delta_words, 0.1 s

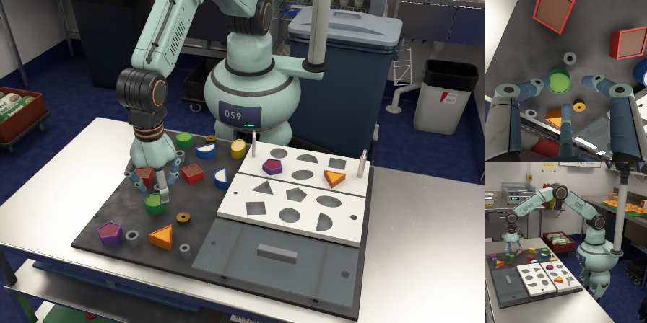R -187 644 734, 1 100 1, 99 -1 -11, 56, tips 0 -37 146, 31 18 146, -31 18 147. Base. Camera 711, 0 61 79, 100 0 0

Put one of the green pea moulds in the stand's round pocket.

R left 11 down 5 near 4 tipaway 0 open 1t500499500i500500500m499501500
